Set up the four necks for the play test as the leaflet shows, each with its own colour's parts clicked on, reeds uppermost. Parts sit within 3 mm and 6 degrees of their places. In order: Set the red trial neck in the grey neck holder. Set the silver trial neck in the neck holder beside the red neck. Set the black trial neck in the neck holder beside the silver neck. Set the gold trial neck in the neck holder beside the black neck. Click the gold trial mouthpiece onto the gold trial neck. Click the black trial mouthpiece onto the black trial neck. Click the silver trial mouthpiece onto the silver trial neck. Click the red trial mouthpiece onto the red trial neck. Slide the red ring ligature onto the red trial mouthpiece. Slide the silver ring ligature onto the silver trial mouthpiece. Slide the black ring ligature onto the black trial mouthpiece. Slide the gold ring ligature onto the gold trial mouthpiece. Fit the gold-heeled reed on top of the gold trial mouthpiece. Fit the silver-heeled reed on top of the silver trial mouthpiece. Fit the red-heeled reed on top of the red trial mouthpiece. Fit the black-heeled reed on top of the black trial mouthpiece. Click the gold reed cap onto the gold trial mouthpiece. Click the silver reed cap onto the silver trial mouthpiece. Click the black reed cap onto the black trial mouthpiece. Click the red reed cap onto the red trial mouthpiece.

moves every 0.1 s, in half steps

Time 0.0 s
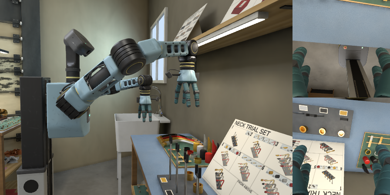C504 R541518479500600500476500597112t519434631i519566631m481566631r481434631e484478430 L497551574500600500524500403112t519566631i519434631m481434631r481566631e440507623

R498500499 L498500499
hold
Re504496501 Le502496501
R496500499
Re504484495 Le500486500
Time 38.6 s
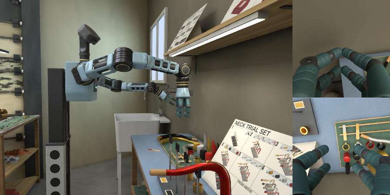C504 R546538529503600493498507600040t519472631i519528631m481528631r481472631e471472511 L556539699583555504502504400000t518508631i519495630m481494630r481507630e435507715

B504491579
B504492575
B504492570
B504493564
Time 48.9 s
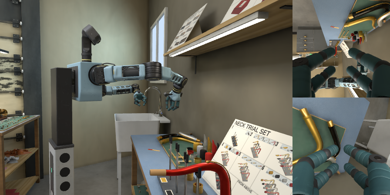C504 R541542629477587544457450575008t519488631i519512631m481512631r481487631e507483544 L490540693528550418596493528021t518519630i519482630m481482630r481518630e400517712

R496458501 L511444562441434462500i500497501m500497501r500503501
L508446568439432461500i500492503m500493503r500508503
L497450581440430466500m500495502
L484456596438428470500
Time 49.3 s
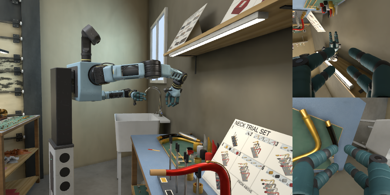C504 R541535629477587544457450575009t519487631i519512631m481513631r481487631e507481544 L493529706569507428572491569022t518520631i519481631m481481631r481519631e386526711

L467462615438428476500
L455466628437426480500
L448470637437426482500
L446474636437428482500
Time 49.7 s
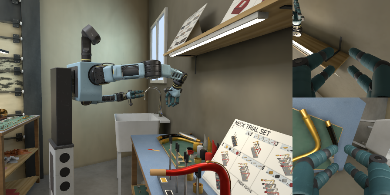C504 R541535629477587544457450575009t519487631i519512631m481513631r481487631e507481544 L487522728592477467537514592023t518520631i519480631m481480631r481520631e371534706

L437482631438432484500
L428492626439434487500
L415504620440438491500
L406512617441442494500
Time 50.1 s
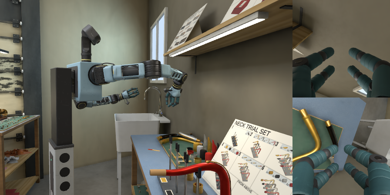C504 R541535629477587544457450575009t519487631i519512631m481513631r481487631e507481544 L476520751593467514503546589023t518520631i519480631m481480631r481520631e363541697

L400516615441444496500
L397518610441444496500
L394522602438446497500
L388528594435448498500
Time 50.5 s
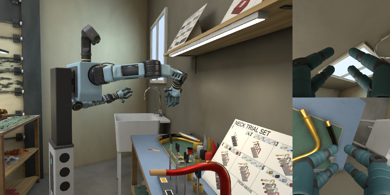C504 R541535629477587544457450575009t519487631i519512631m481513631r481487631e507481544 L461522769584475549481570569023t518520631i519480631m481480631r481520631e356542692

L379534583433450499500
L374540571430452501500
L371542561426454501500
L370542553423456503500e432430529
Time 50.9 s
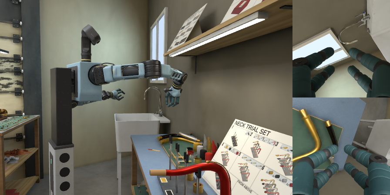C504 R541535629477587544457450575009t519487631i519512631m481513631r481487631e507481544 L437530785563505577466591522023t518520631i519480631m481480631r481520631e345537692

L371538536419462503500e428410534
L375536516414468506500e433404531
L382530494407476508500e446410525
L391522473404484511500e466428521
